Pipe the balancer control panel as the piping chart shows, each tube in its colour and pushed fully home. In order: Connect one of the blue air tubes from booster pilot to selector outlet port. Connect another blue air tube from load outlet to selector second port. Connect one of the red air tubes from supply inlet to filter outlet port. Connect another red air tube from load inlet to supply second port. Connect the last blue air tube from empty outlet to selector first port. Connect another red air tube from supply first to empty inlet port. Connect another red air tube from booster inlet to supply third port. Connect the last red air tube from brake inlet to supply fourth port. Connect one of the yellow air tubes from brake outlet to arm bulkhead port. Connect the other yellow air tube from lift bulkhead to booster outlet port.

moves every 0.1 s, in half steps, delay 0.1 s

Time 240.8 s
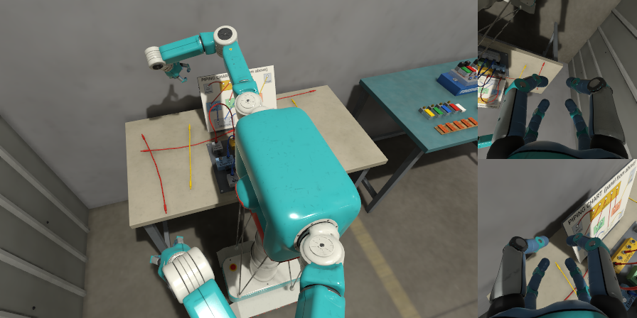C552 R432683520531572562541549423040t500473623i527500623m500527623r473500623e485635503 L465664300464586537490536407041t500527623i527500624m500473623r473500623e531637228

B500544503
B499544503
hold
B495544503
L502498501 B488544502
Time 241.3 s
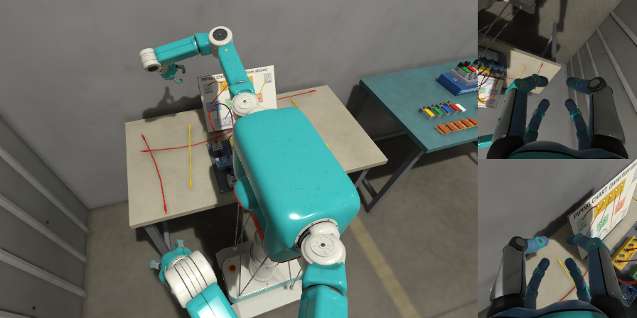C552 R435684522532572562539549422040t500473623i527500623m500527623r473500623e489635504 L463664301466586538488536408041t500527623i527500624m500473623r473500623e528637228

B478542511
B469541511
R508494500500500500500 B461540507
R506496502 B453539504
B445537501
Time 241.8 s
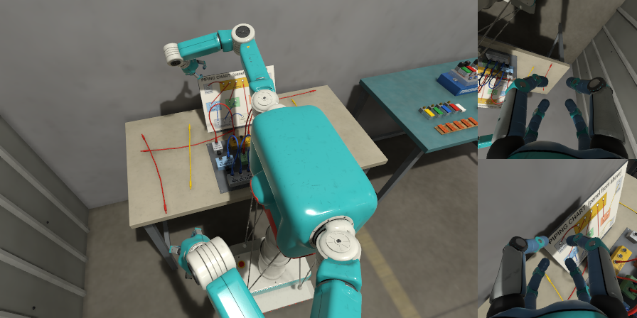C552 R462683532536572560535549420040t500473623i527500623m500527623r473500623e515635511 L478664310468586540483536408041t500527623i527500624m500473623r473500623e539637234

B438536499
B434534497
B431532495
L500498502 B429530494
R500498500 B429528494
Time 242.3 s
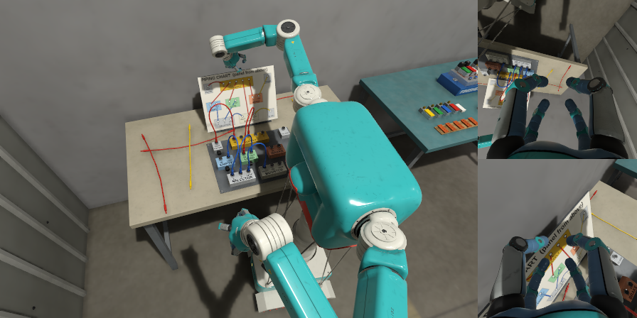C552 R512683547541572556528549417040t500473623i527500623m500527623r473500623e562635521 L508664324471586543475536410041t500527623i527500624m500473623r473500623e561637242

B431526495
B434525496
B438523497
B444522499
B452521502
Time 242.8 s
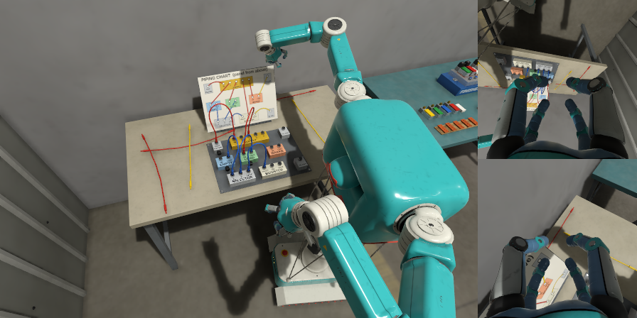C552 R561683556545572553520549415040t500473623i527500623m500527623r473500623e607635526 L537664335475586545467536413041t500527623i527500624m500473623r473500623e582637249

R496498500 B460520506
B469519510
B479519513
hold
hold
